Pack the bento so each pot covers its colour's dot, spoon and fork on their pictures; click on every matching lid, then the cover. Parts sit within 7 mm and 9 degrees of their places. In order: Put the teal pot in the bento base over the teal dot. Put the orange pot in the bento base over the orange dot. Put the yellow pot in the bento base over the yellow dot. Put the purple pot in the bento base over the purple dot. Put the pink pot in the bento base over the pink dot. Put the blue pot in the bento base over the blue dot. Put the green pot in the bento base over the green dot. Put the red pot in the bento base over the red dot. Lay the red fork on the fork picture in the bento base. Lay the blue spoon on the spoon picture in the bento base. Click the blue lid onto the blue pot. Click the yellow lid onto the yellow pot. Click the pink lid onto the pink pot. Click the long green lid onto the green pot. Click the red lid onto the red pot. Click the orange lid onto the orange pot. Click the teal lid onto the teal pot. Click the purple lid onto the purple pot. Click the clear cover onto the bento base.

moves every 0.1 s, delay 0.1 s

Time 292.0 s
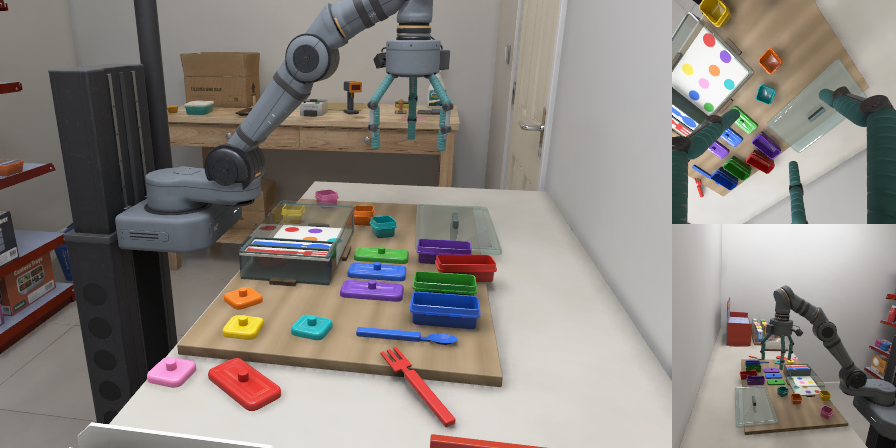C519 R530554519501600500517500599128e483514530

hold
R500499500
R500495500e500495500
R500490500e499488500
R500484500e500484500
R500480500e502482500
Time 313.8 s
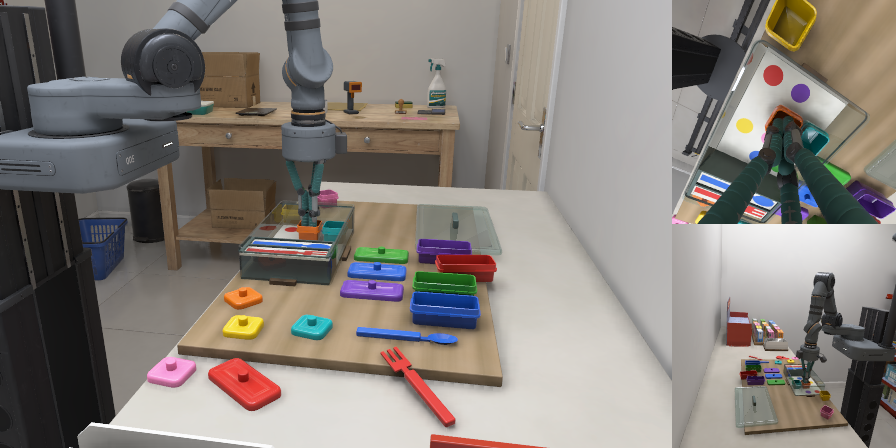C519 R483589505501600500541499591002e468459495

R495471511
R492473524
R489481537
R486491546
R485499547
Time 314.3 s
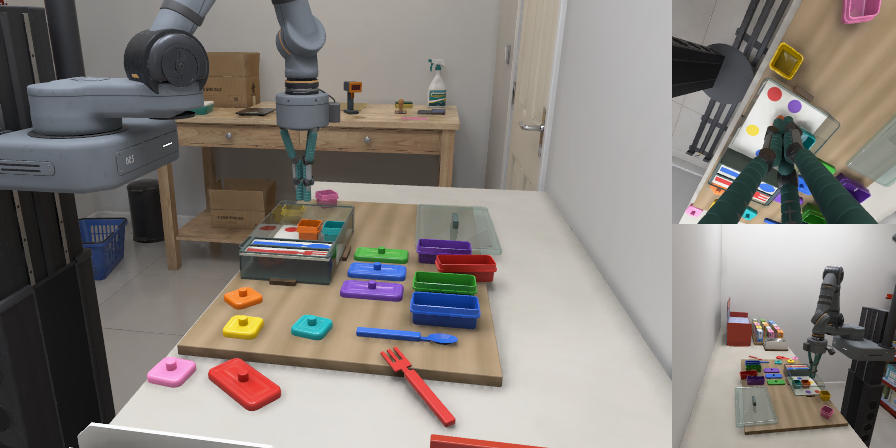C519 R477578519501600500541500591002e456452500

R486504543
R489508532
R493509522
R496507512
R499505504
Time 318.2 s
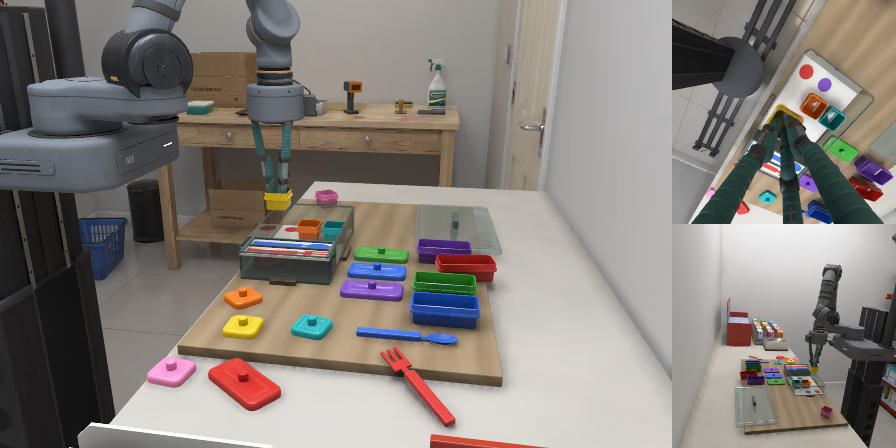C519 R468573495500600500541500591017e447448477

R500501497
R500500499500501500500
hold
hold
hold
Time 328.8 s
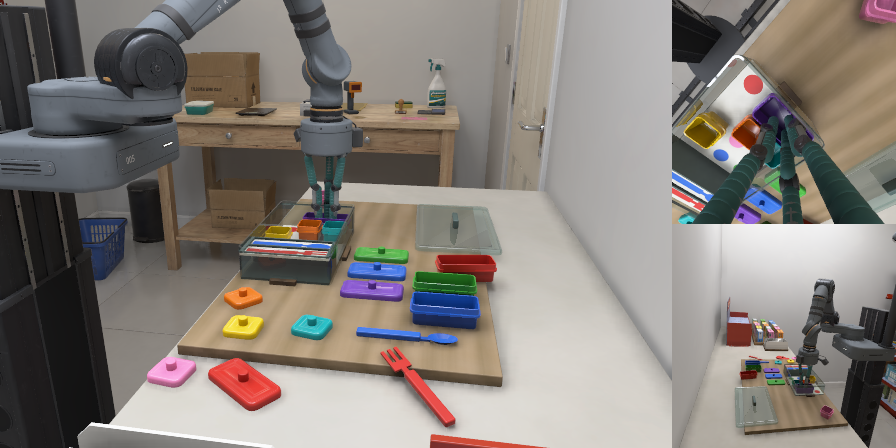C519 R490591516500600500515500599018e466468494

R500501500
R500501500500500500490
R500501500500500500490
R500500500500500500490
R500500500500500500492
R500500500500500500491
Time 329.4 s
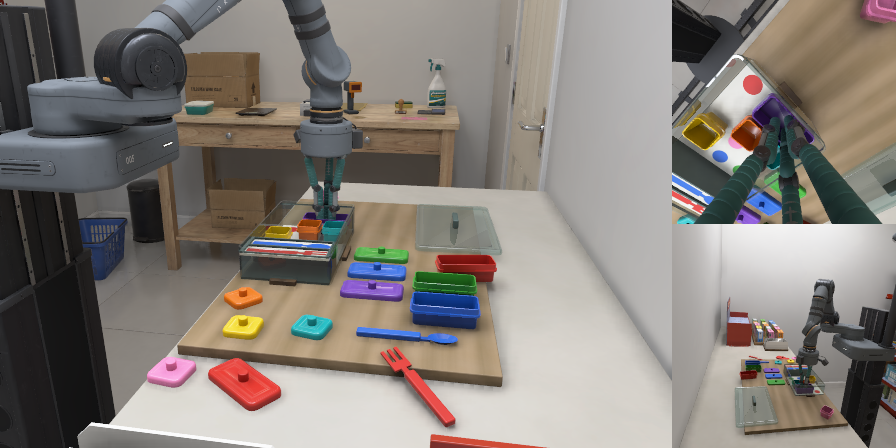C519 R490592516500600500515500599008e466469494

hold
hold
hold
hold
hold
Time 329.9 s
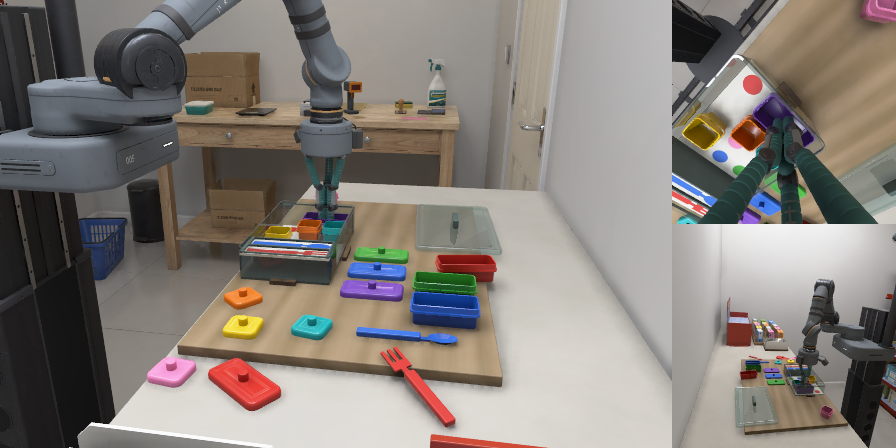C519 R490592516500600500515500599002e466469494

R500489500
R500477501
R500468508500497500500
R500467519499493500500
R500477533499491500500
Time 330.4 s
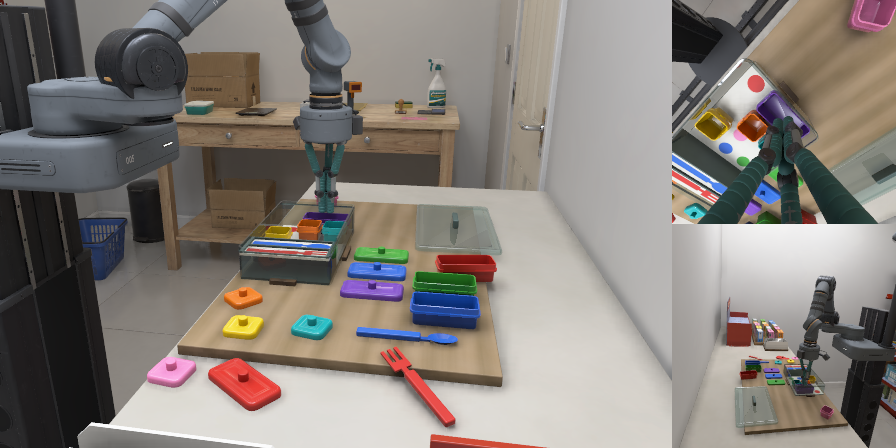C519 R490581518501600501512499599002e461462492

R501489545499489501500
R501497550500488500500
R501501551500488500500
R500503550500488500500
R500505550501488500500
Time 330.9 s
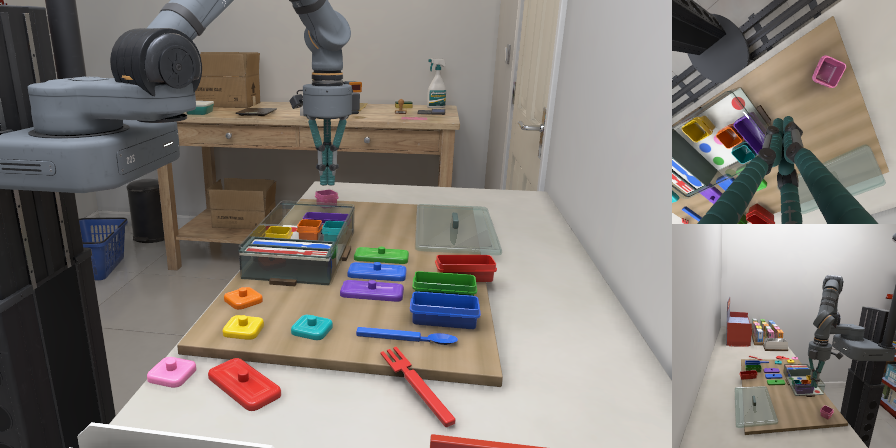C519 R490576540500600499493501600002e461464506

R501506550501489499500e500519531
R501506549501489499500
R500507547501489499500
R501507543501490499500
R501506534501492500500
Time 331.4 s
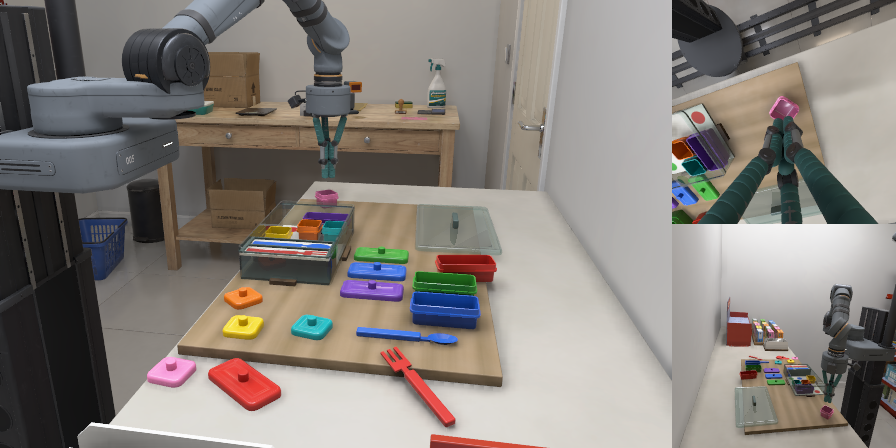C519 R489579566500600499472501596002e462475525

R501504524501494500500
R501502514
R500501507500498499500
hold
R500500500500500500500
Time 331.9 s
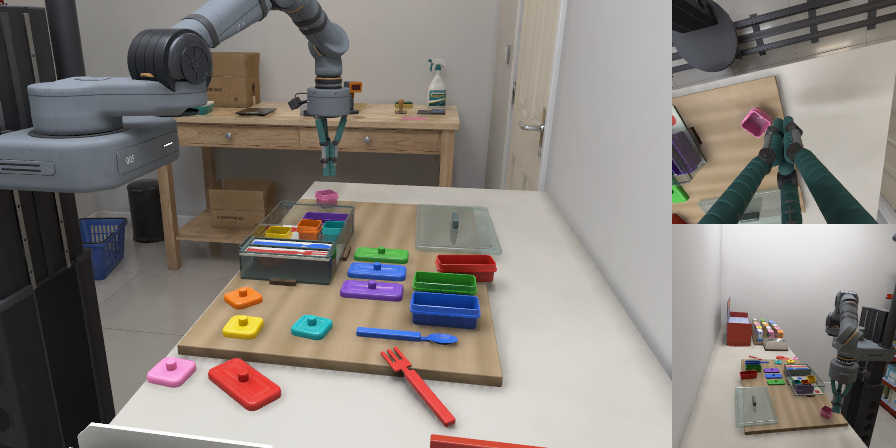C519 R489581578500600499463501593002e462481534

hold
hold
hold
hold
R500500493500502500500
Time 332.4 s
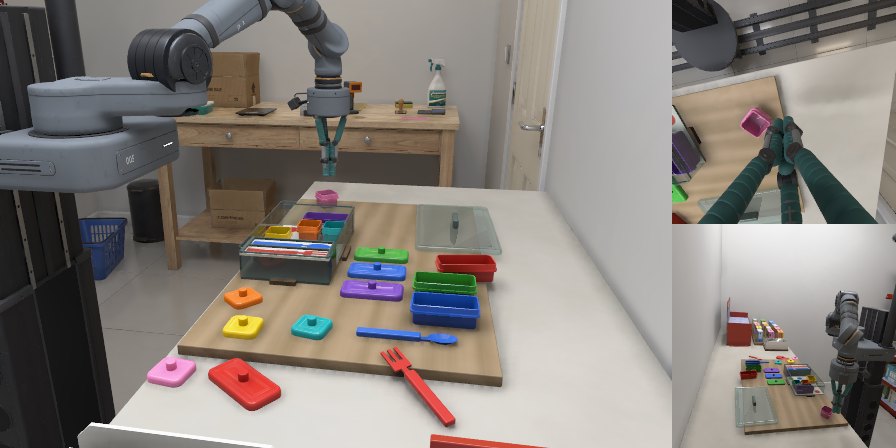C519 R489581578500600500463500593002e462480534

R499500485500504500500
R499500477500506500500
R499500473500508500500
R499500477500507500500
R499501483500505501500
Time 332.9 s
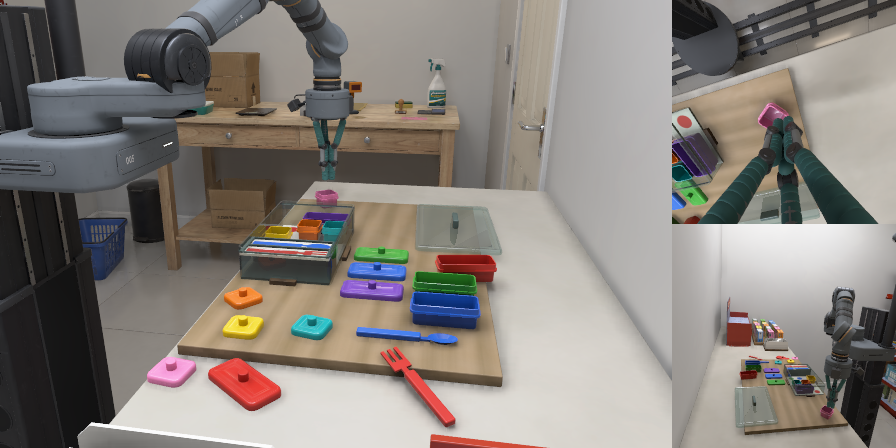C519 R489582568501600500473500596002e462477527

R499501490500503501500
R499500494500502500500
hold
hold
hold
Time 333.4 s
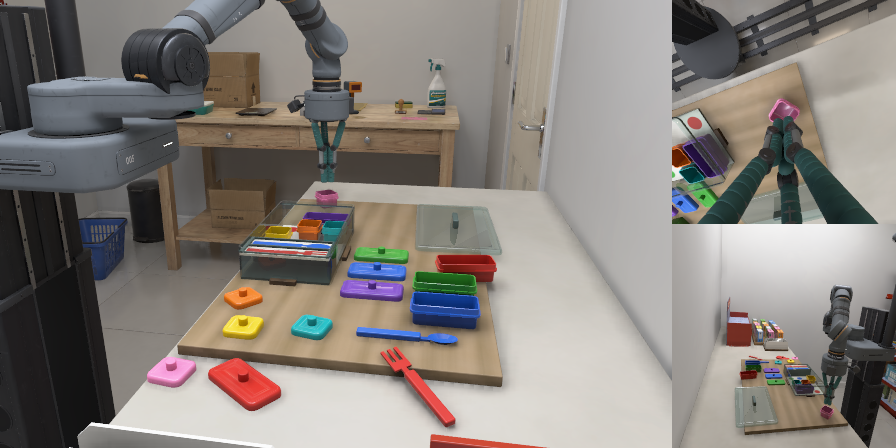C519 R489582564500600500477500597002e462475523

hold
hold
R500507500
R500515501500499500500
R501519501
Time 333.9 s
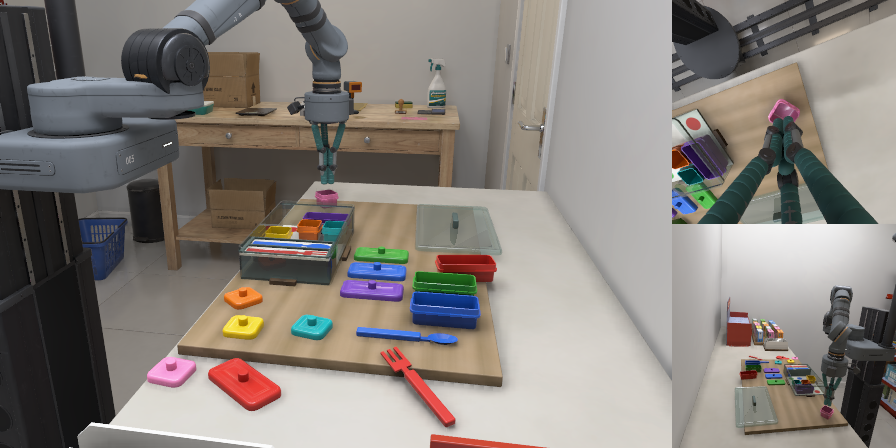C519 R489585564500600500476500597002e463477524

R501519501
R500515500
R500509500500500500500
R500505500
R500503500500500500517
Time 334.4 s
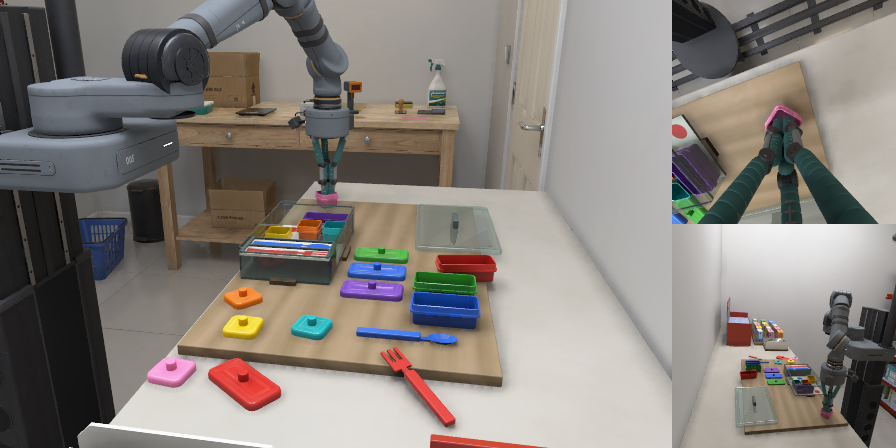C519 R489592564500600500476500597002e464480526

hold
hold
R500500500
hold
hold
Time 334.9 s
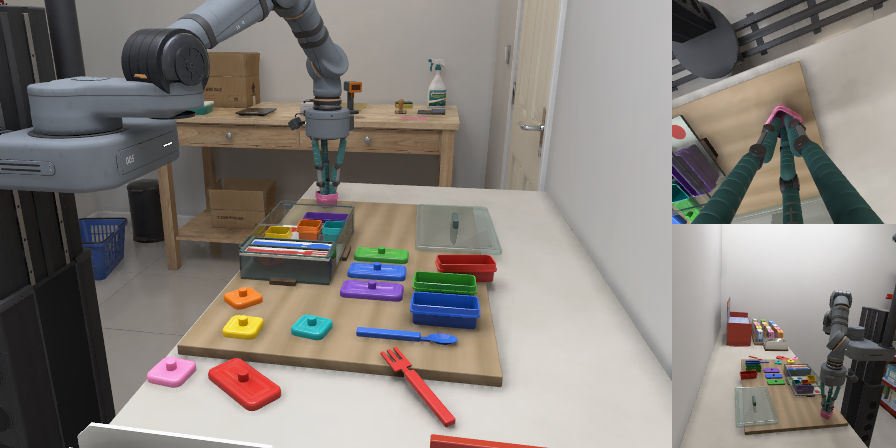C519 R489592564500600500476500597017e464481526

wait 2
R500488499500502500500
R499475496500504500500
R497466484500507500500
R495466470500511500500
R495472458500513500500
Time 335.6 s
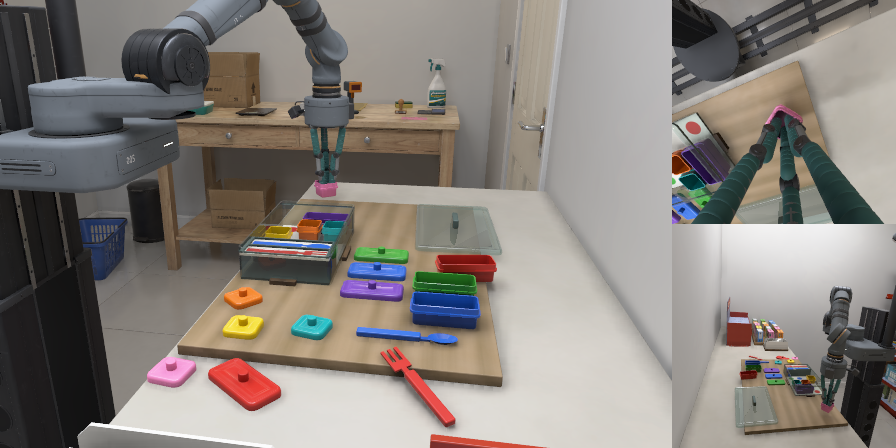C519 R488583562500600500482500598017e462474522

R494480451500513501500
R493487447499513501500
R492491447499513501500
R492495447499513501500
R492498446499513501500
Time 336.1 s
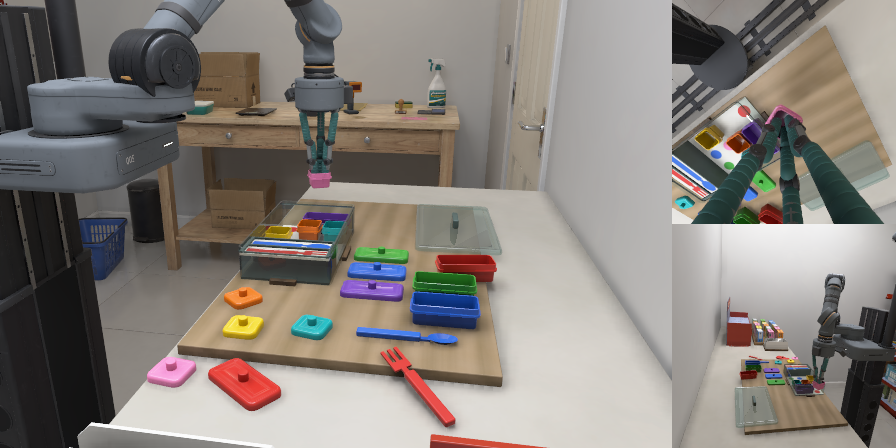C519 R485572533500600501509499600017e457459496

R493500446499513501500
R493501447500513500500
R492502448500513500500
R492502451499512501500
R494502461499509501500
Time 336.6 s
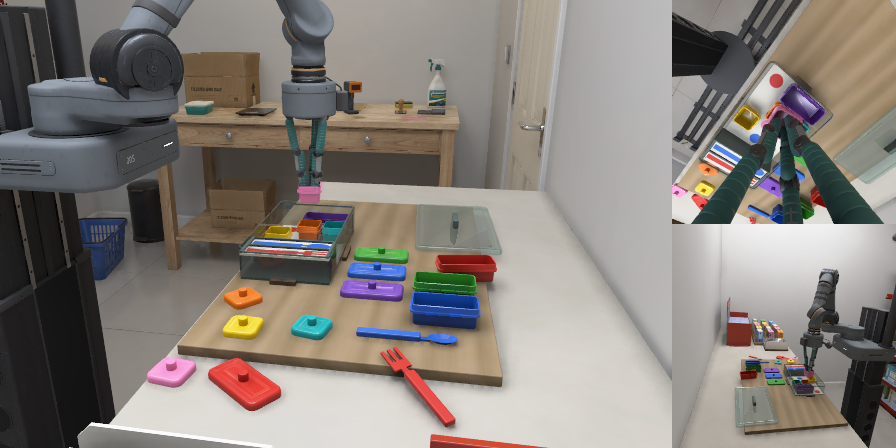C519 R482573503500600501533499595017e453453477

R497503473499507500500
R498502483499504500500
R499501491499502500500
hold
R500500499
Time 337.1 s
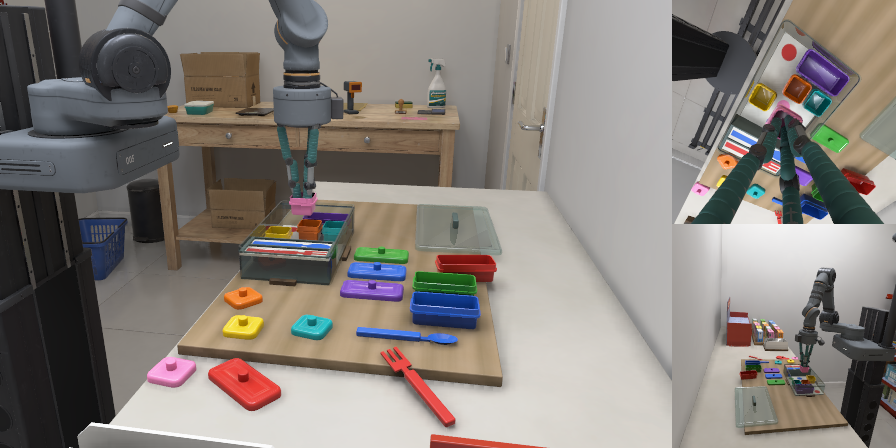C519 R480574492500600500541500591017e452452472

hold
hold
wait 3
R500508500e503506501
R500516500e507512503
R500522500e511513507
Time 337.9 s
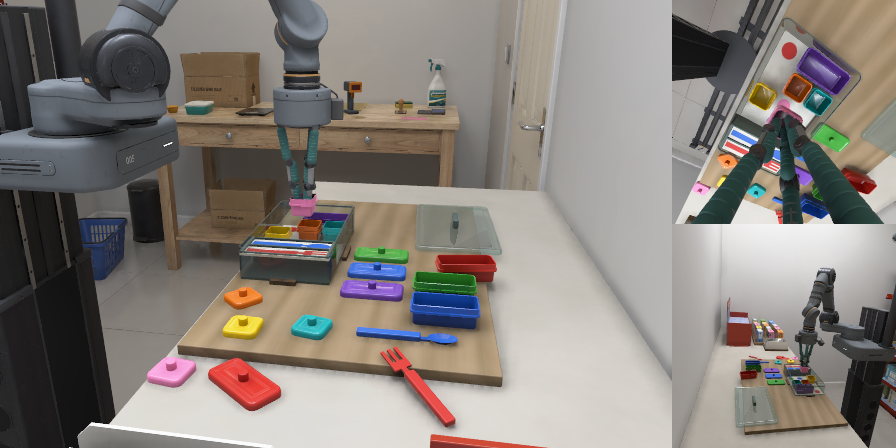C519 R481575492500600500541500591017e452453472

R500525500501500500500
R500526500
R500523499
R500516499
R500510500
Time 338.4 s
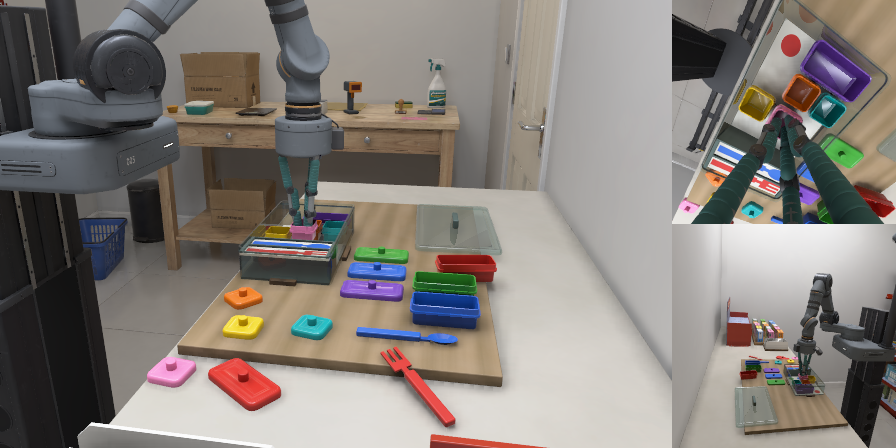C519 R481588492500600500541500591017e459461477

R500506501
R500504500
hold
hold
R500500500500500500490
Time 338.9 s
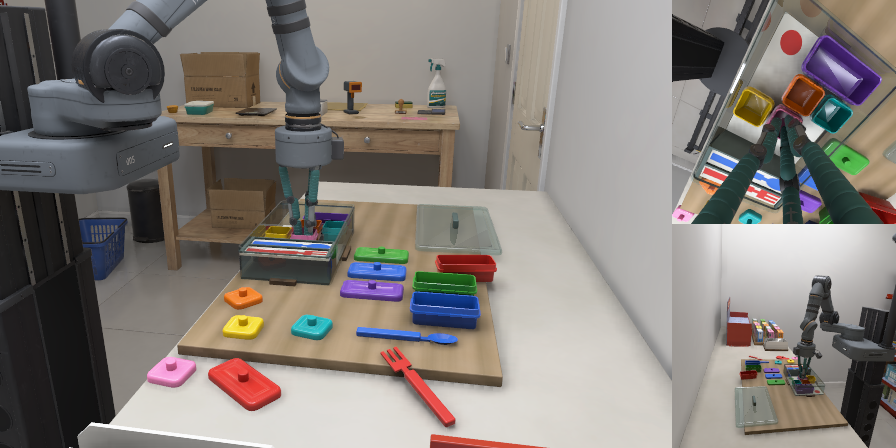C519 R481591492500600500541500591017e461464478

R500500500500500500490
R500500500500500500491
R499500500500500500493
R499500500500500500492
R500500500
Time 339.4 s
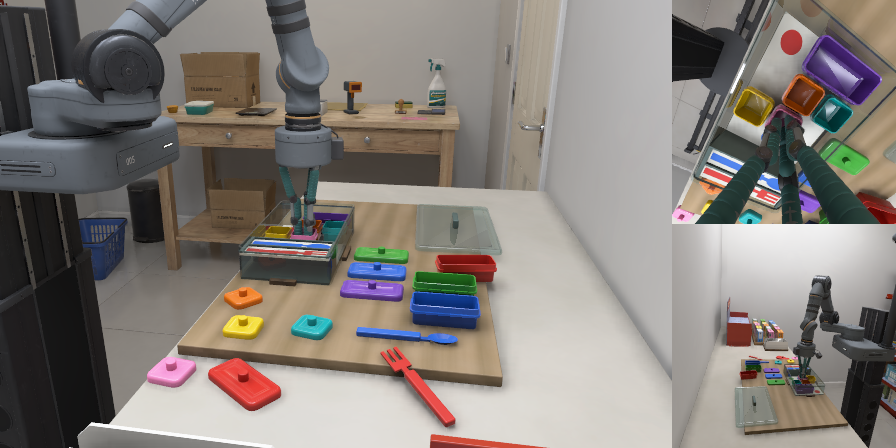C519 R480591492500600500541500591007e461464478

hold
hold
hold
hold
R500488500
